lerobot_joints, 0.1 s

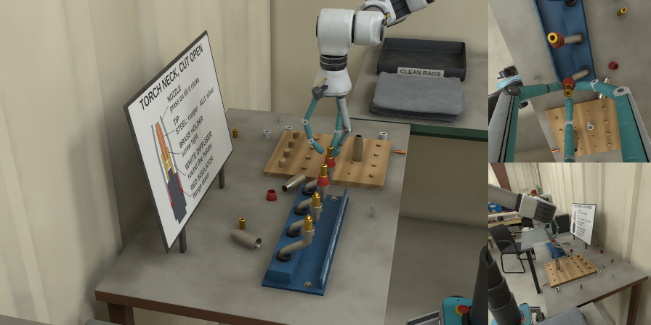R joints 63 12 -81 103 64 -99 136, 480 97 167, 0 0 -100, 66 -75 0, 26, tips 0 -21 199, 16 9 199, -17 9 199. Torso joints 502. Base. Camera 394 1449 869, 18 -86 -48, -98 -20 -2
{"j1.pos": 62.6, "j2.pos": 11.8, "j3.pos": -80.7, "j4.pos": 103.1, "j5.pos": 64.1, "j6.pos": -98.6, "j7.pos": 135.6, "grip.pos": 15, "thumb_x.pos": 0.0, "thumb_y.pos": -20.6, "thumb_z.pos": 198.9, "index_x.pos": 16.2, "index_y.pos": 8.8, "index_z.pos": 199.2, "middle_x.pos": -17.2, "middle_y.pos": 9.2, "middle_z.pos": 199.2, "t1.pos": 501.7, "forward.pos": 0.0, "left.pos": 0.0, "turn_left.pos": 0.0}

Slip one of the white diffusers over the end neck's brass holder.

{"j1.pos": 62.7, "j2.pos": 11.8, "j3.pos": -80.6, "j4.pos": 103.3, "j5.pos": 64.2, "j6.pos": -98.8, "j7.pos": 135.8, "grip.pos": 15, "thumb_x.pos": 0.0, "thumb_y.pos": -20.0, "thumb_z.pos": 199.3, "index_x.pos": 17.1, "index_y.pos": 9.7, "index_z.pos": 199.2, "middle_x.pos": -17.5, "middle_y.pos": 9.8, "middle_z.pos": 199.2, "t1.pos": 501.7, "forward.pos": 0.0, "left.pos": 0.0, "turn_left.pos": 0.0}
